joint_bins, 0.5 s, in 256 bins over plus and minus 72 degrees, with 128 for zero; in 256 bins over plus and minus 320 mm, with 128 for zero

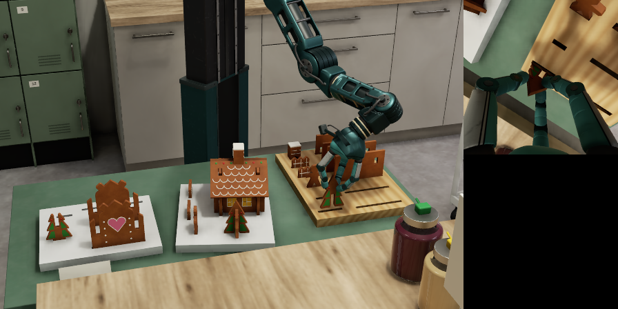R joints 16 37 52 -51 -108 -75, 477 -229 106, -15 -19 -97, 60 76 -24, 19, tips 0 -30 152, 9 5 153, -11 6 152. Torso joints 811. Base. Camera 1217 -1618 1030, -54 69 -47, 79 61 -1

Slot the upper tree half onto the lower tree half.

138 113 163 117 123 153 7 128 128 128 128 128 128 128 128 128 128 128 128 128
